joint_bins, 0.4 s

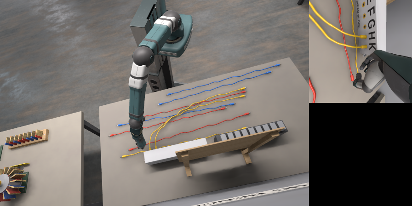R joints 94 70 72 13 -72, -14 -656 902, -58 -13 -80, 72 -54 -43, 6, tips 18 32 106, 18 62 108, 7 43 74. Torso joints 817. Base. Camera 380 -789 2004, -30 35 -89, 93 33 -18

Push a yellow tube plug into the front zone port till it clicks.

137 139 110 117 175 15 128 128 128 128 128 128 128 128 128 128 128 128 128
